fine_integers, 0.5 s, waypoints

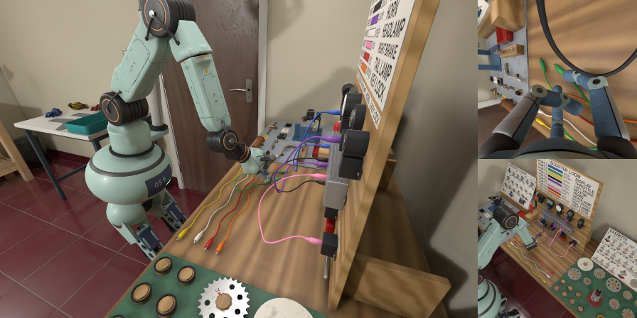R 491 109 874, 45 57 -69, -44 -53 -73, 28, tips 0 28 103, 17 10 147, -16 9 147. Base. Camera 658 -554 1305, -35 80 -48, 92 38 -4
49121,10873,87391,-22169,7860,-3263,2846,0,2849,10262,1669,960,14686,-1642,945,14670,0,0,0

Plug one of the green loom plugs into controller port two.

50633,13068,85623,-22208,7703,-3204,2841,0,2840,10220,1630,1004,14703,-1668,939,14706,1,-2,0
